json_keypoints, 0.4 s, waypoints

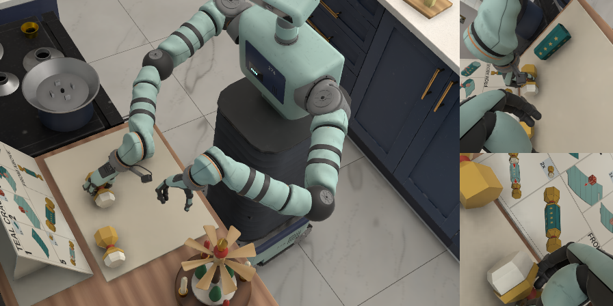R 687 5 40, 7 -19 -98, 99 -13 10, 24, tips 13 19 105, 18 56 106, 3 56 105. L 569 206 140, 18 22 -96, -43 89 12, 52, tips 12 -7 104, 18 -71 105, 3 -72 105. Base. Camera 1045 838 1433, -43 -42 -80, -79 60 11
{"right": {"points": [677.9, 28.0, 157.3, 664.8, 8.2, 37.6, 708.6, 2.4, 42.0], "thumb": [12.9, 18.7, 105.0], "index": [17.7, 55.7, 105.7], "middle": [3.2, 55.5, 105.5]}, "left": {"points": [547.5, 180.1, 255.3, 553.7, 238.4, 144.6, 584.6, 174.4, 135.8], "thumb": [12.5, -7.3, 104.5], "index": [18.0, -71.3, 105.4], "middle": [3.4, -71.7, 105.1]}, "base": [0.0, 0.0, 0.000]}

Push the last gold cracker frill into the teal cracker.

{"right": {"points": [669.5, 14.3, 174.6, 670.3, -7.4, 55.9, 695.6, -5.2, 58.4], "thumb": [13.9, 33.8, 101.0], "index": [17.7, 46.7, 102.6], "middle": [3.5, 50.4, 103.2]}, "left": {"points": [587.6, 148.1, 241.9, 581.2, 198.5, 127.4, 630.3, 146.4, 124.1], "thumb": [12.6, -7.6, 104.5], "index": [18.0, -71.6, 105.4], "middle": [3.4, -71.5, 105.1]}, "base": [0.2, 0.1, 0.000]}
